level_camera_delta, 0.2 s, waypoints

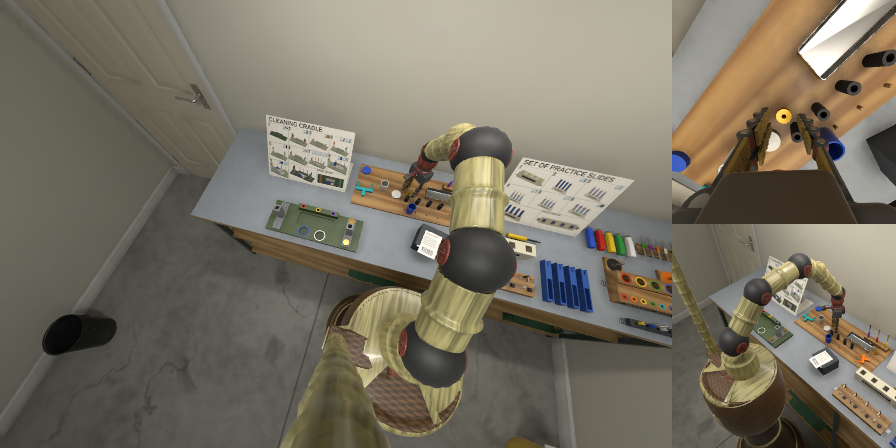R 368 959 583, 0 100 0, 52 0 -86, 43. Base. Camera 1016, 0 92 39, 100 0 0

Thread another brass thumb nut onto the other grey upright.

R501521501501500500474 B500500500
